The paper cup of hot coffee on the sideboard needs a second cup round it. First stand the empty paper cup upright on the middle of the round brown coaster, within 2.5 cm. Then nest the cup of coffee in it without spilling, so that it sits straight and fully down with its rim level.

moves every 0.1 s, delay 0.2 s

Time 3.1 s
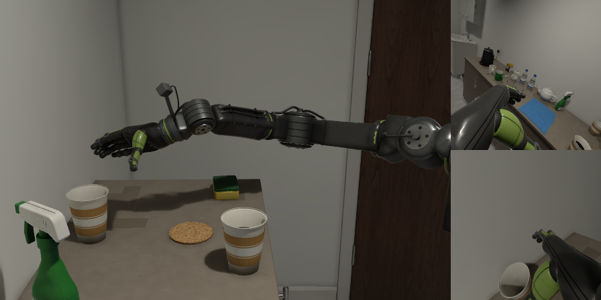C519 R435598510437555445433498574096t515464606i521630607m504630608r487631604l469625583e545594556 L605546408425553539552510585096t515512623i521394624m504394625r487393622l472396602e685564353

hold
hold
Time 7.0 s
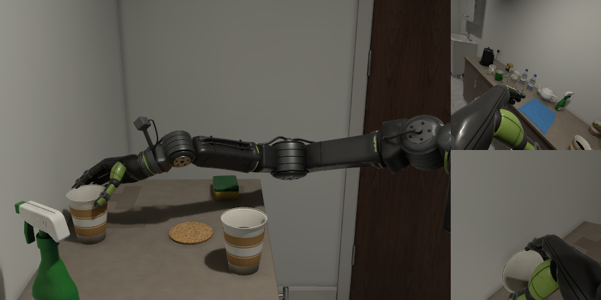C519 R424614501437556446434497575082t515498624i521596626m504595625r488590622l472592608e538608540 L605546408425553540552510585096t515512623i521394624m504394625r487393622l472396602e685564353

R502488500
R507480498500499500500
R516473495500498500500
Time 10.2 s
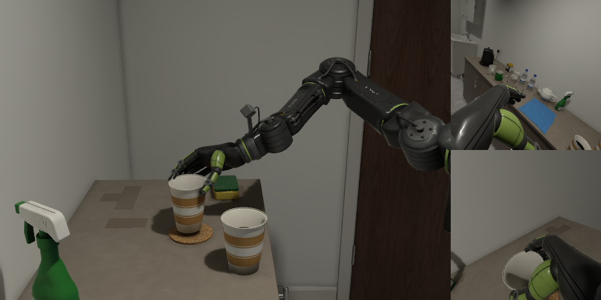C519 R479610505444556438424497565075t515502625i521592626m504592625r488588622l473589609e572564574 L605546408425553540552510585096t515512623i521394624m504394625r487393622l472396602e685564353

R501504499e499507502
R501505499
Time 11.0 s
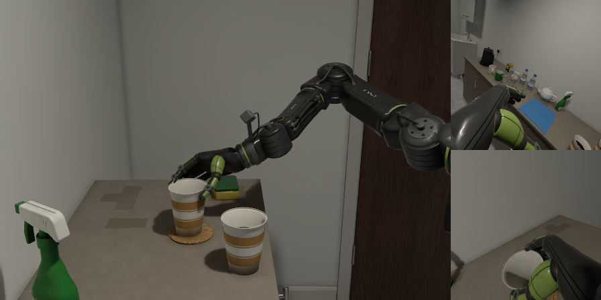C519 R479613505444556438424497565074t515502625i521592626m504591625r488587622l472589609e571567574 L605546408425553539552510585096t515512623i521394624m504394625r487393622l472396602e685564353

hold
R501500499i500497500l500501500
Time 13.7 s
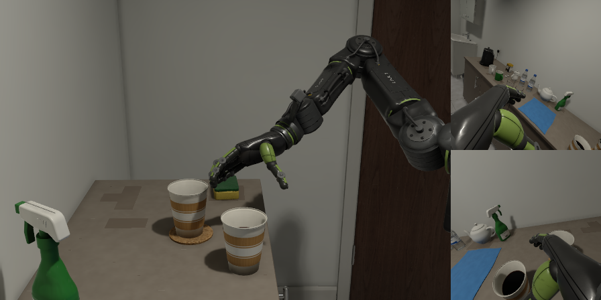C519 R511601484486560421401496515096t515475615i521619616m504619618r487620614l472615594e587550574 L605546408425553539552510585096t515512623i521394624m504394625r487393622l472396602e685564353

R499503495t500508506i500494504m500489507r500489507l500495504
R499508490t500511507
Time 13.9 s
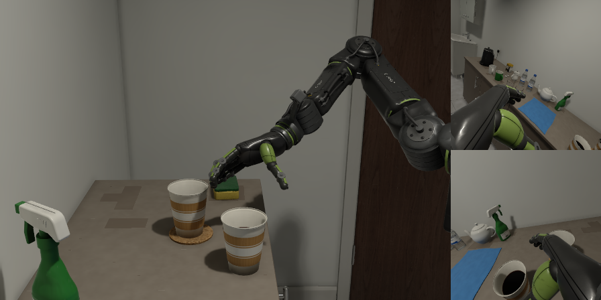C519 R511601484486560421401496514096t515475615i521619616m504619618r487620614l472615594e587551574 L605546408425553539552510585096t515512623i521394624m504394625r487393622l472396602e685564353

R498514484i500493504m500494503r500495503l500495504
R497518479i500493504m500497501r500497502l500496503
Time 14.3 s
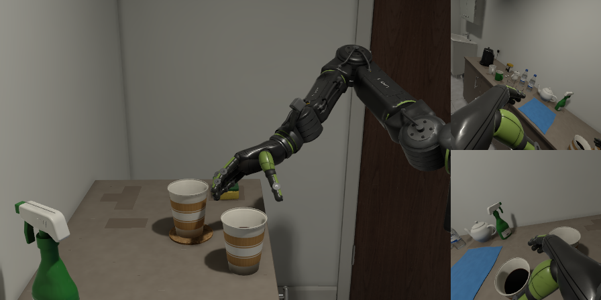C519 R510605480486560421401496514096t515484621i521613620m504610624r488610620l472609599e581556575 L605546408425553539552510585096t515512623i521394624m504394625r487393622l472396602e685564353

R498513485
R499508490l500503498
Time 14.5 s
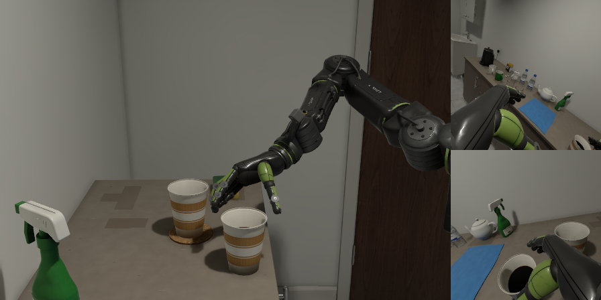C519 R509610474486560421401496514096t515486622i521609623m504609624r488610620l472606601e574562575 L605546408425553539552510585096t515512623i521394624m504394625r487393622l472396602e685564353

R500503495
hold
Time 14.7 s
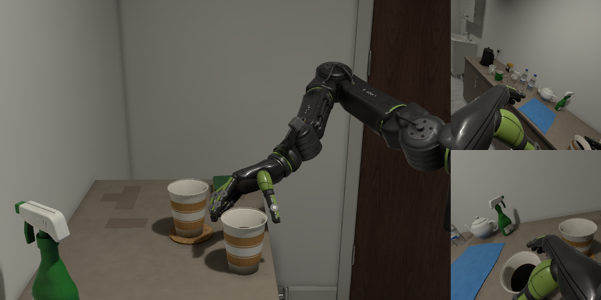C519 R509613472486560421401496514096t515486622i521608623m504609624r488609621l472604602e569566573 L605546408425553539552510585096t515512623i521394624m504394625r487393622l472396602e685564353

Rl499502499
hold
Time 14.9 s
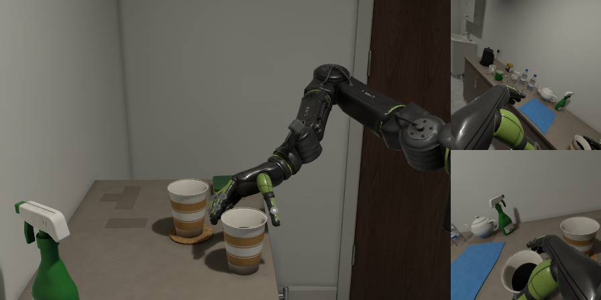C519 R509614471486560421401496514096t515486622i521608623m504609624r488609621l472605602e568568573 L605546408425553539552510585096t515512623i521394624m504394625r487393622l472396602e685564353

R500500499t500506502i500494502m500494501r500493501l500494503
R500501498t500512502i500488502m500488501r500487501l501489506
R500502497l501491505
R500501497i501488500m500487500r500488500l500496502
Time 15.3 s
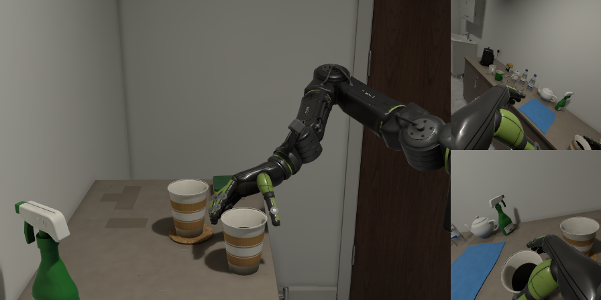C519 R509614471486560421401496514096t515487623i521607624m504607624r488608621l472605602e568568573 L605546408425553539552510585096t515512623i521394624m504394625r487393622l472396602e685564353

Rt500512500i500501500m500487500r500488500l500493503
Rt500504501i500499501m500500501r500496500l500496502
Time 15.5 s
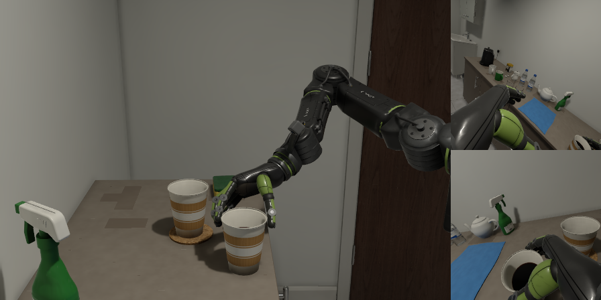C519 R509614471486560421401496514087t515496625i521597625m504598625r488598622l472598606e567568573 L605546408425553539552510585096t515512623i521394624m504394625r487393622l472396602e685564353

Rt500510501i500497501
Rt500514502i500491501m500499500
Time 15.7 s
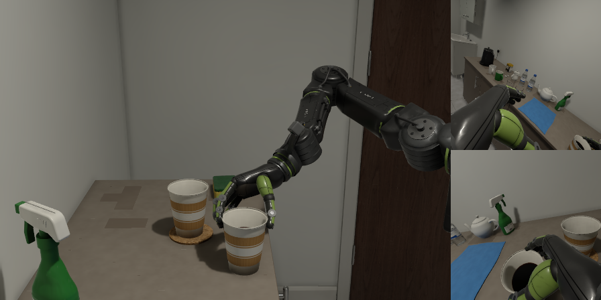C519 R508614470486560421401496514082t515497624i521595625m504593625r488591622l473594607e567569573 L605546408425553540552510585096t515512623i521394624m504394625r487393622l472396602e685564353

hold
Rt500514501i500491501m500496500r500499500
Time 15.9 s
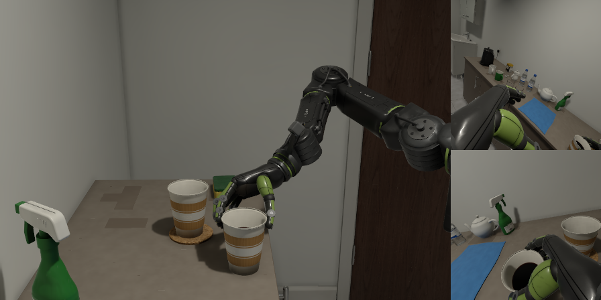C519 R509614470486560421401496514082t516499625i521597626m504595626r488590622l473592608e567569573 L605546408425553540552510585096t515512623i521394624m504394625r487393622l472396602e685564353

hold
R500498499i500491501
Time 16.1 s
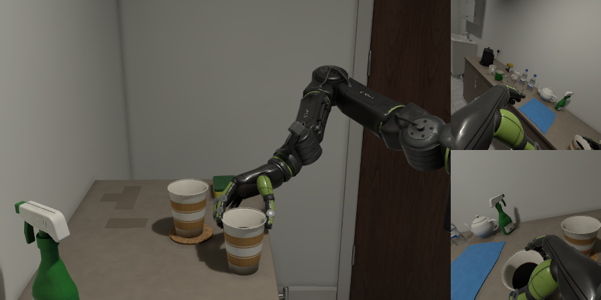C519 R509614470486560421401496514079t515501625i521596626m504595625r488591622l473592608e567569573 L605546408425553540552510585096t515512623i521394624m504394625r487393622l472396602e685564353

R500493499l500499500
R500486499
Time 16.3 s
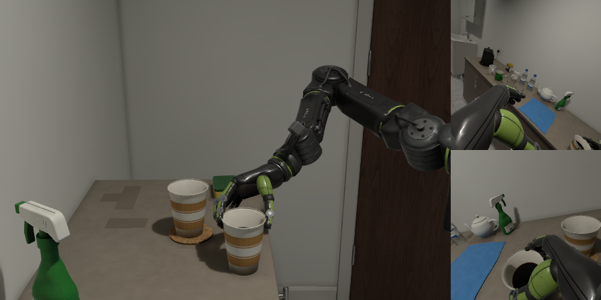C519 R509614470486560421401496514078t515502625i521595626m504594626r488590622l473592608e567569573 L605546408425553540552510585096t515512623i521394624m504394625r487393622l472396602e685564353

R501476500500501500500
R501466501500503500500t503511500m500496499
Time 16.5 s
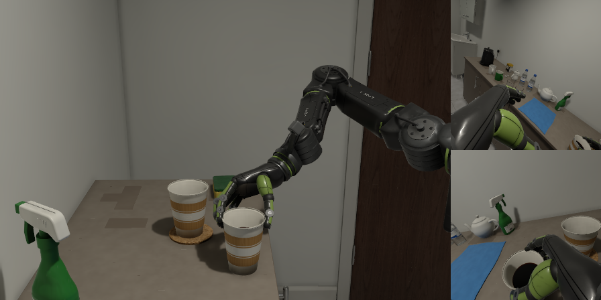C519 R508613470486560421401496514076t514503625i521595626m504594626r488590622l473591608e567568573 L605546408425553539552510585096t515512623i521394624m504394625r487393622l472396602e685564353

R501457502500506500500e510479498
R500451503500508500500
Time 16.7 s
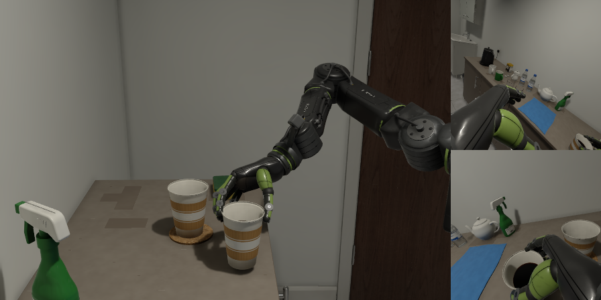C519 R508609470486560422401496515075t514503625i521594626m504593626r488590622l473588610e568566573 L605546408425553539552510585096t515512623i521394624m504394625r487393622l472396602e685564353

R498451506500509500500t502512500i500491500m500496500r500498500l499503499
R495454509500509500500
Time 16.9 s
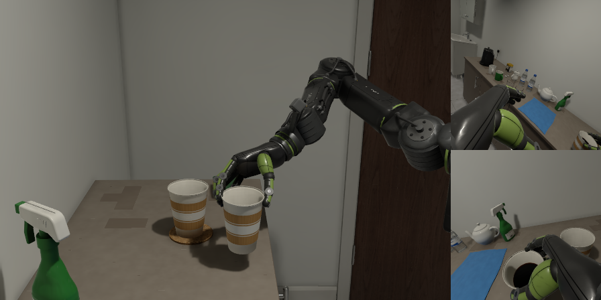C519 R508600471482560422402496520074t514504625i521594626m504593625r488590622l473587610e571562573 L605546408425553539552510585096t515512623i521394624m504394625r487393622l472396602e685564353

R492462513500508500500
R489472517500507500500t502512500i500491501m500496500r500498500l499501500
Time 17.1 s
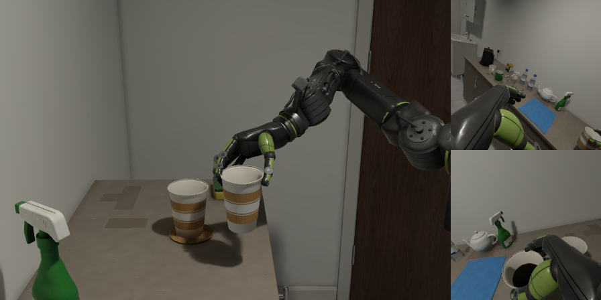C519 R507590472477561424404496526073t515504625i521593626m504592625r488590622l473587610e573558572 L605546408425553540552510585096t515512623i521394624m504394625r487393622l472396602e685564353

R485484523500506501500
R481493527500507501500
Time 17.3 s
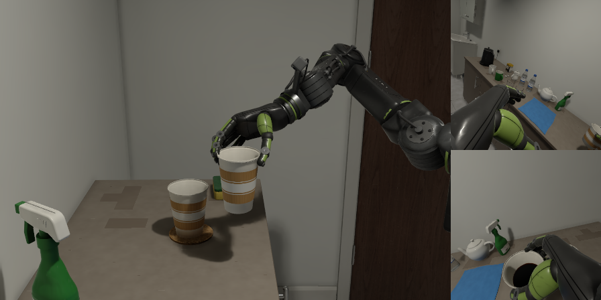C519 R505581475472561426406496533072t515505625i521592625m504592625r488588622l473588610e575554572 L605546408425553539552510585096t515512623i521394624m504394625r487393622l472396602e685564353

R475497532500508500500e511497503
R471499534500509500500e507497501
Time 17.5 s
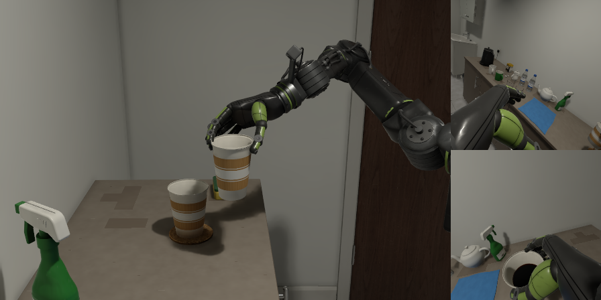C519 R502578480468561427407496537072t515505625i521592626m504591625r488587622l472588610e578553572 L605546408425553540552510585096t515512623i521394624m504394625r487393622l472396602e685564353

R469499534500510501500e502499500
R470500531500510500500
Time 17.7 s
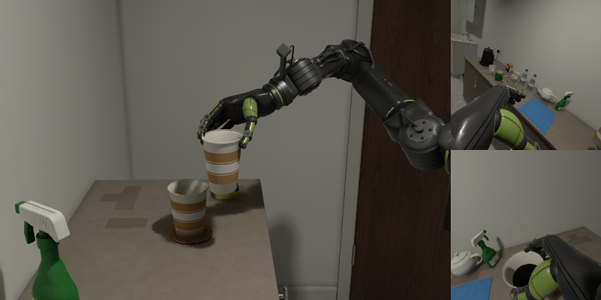C519 R498577485465561428409496541071t515505625i521592626m504591625r488587622l472588610e580552573 L605546408425553540552510585096t515512623i521394624m504394625r487393622l472396602e685564353

R474502525500507500500t502512500i500492500r500499500
R479504518500505500500
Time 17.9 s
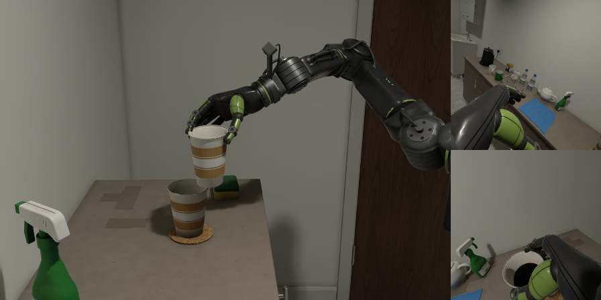C519 R491577493460561431412496547071t515505625i521591626m504591625r488587622l472588610e581552573 L605546408425553540552510585096t515512623i521394624m504394625r487393622l472396602e685564353

R487505511
R494506505
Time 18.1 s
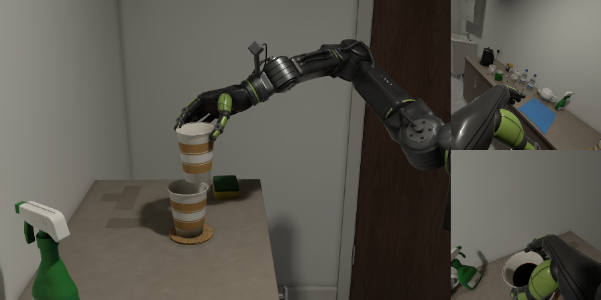C519 R483578501455560434416496554070t515505625i521591626m504591625r488587622l472588610e580553573 L605546408425553540552510585096t515512623i521394624m504394625r487393622l472396602e685564353

R498503501
Rt502513499i500492500m500496500r500499500l500499500
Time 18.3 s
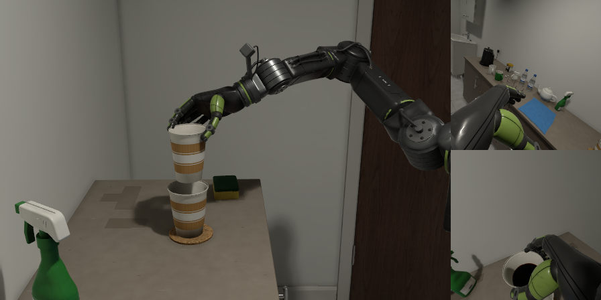C519 R480580504454561435417496555070t515506625i521591625m504590625r488587622l472588610e579553573 L605546408425553539552510585096t515512623i521394624m504394625r487393622l472396602e685564353

hold
hold
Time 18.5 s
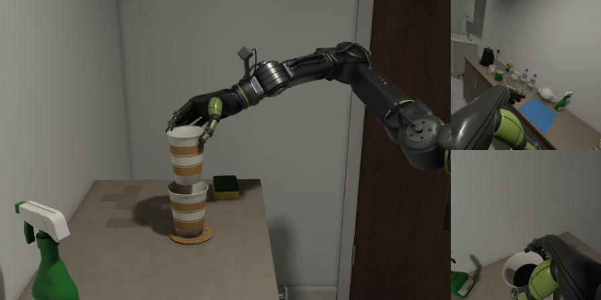C519 R479581505454560435417496555070t515506625i521591625m504590625r488586622l472588610e579554573 L605546408425553540552510585096t515512623i521394624m504394625r487393622l472396602e685564353

hold
hold
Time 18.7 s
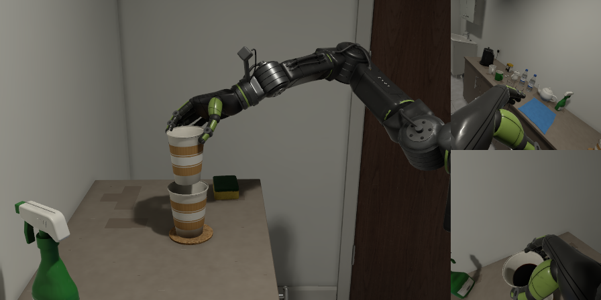C519 R479581505454560435417496556070t515506625i521591625m503590625r488586622l472587610e579554573 L605546408425553540552510585096t515512623i521394624m504394625r487393622l472396602e685564353

hold
R502498499
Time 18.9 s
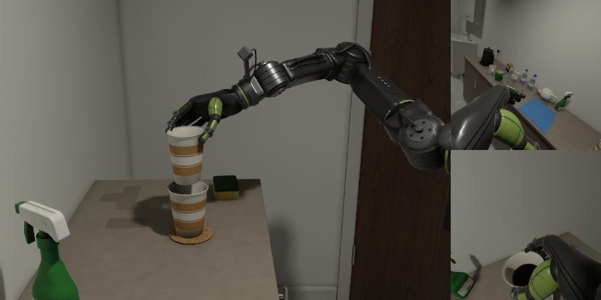C519 R479581505454560435417496556069t516506624i521591625m503590625r488586622l472587610e579554573 L605546408425553539552510585096t515512623i521394624m504394625r487393622l472396602e685564353

hold
hold
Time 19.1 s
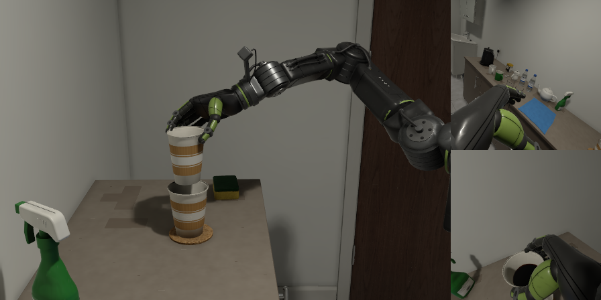C519 R479581505454560435417496556069t516506624i521591625m503590625r488586622l472587610e579554573 L605546408425553539552510585096t515512623i521394624m504394625r487393622l472396602e685564353

hold
Rt501512500i500491500m501497500r500507500l502506498
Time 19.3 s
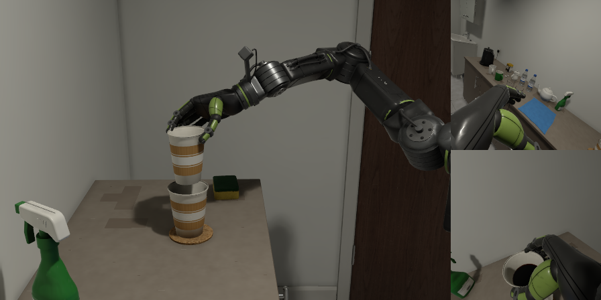C519 R479581505454560435417496556069t516506624i521591625m503590625r488586622l472587610e579554573 L605546408425553539552510585096t515512623i521394624m504394625r487393622l472396602e685564353

Rl501506498
Rl500506498
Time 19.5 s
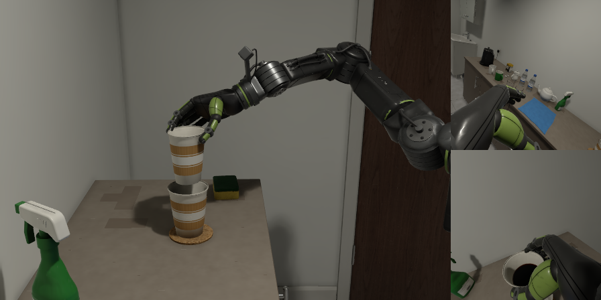C519 R479581505454560435417496556069t516506624i521591625m503590625r488586622l472587610e579554573 L605546408425553539552510585096t515512623i521394624m504394625r487393622l472396602e685564353

Rr500507499l499504498
Ri500492501m500497500r499507499l499504498
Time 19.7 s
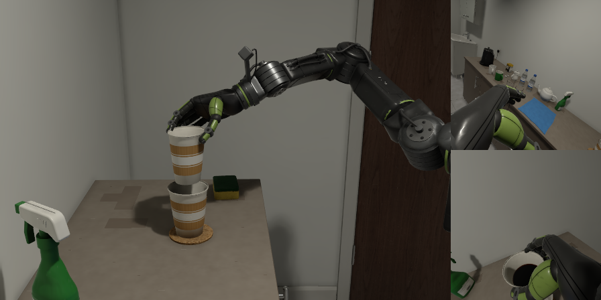C519 R479581505454560435417496556069t515506624i521590625m504590625r488589622l473591609e579554573 L605546408425553539552510585096t515512623i521394624m504394625r487393622l472396602e685564353

Rr499507499l499504498
Rt502512500r499507499l499505498
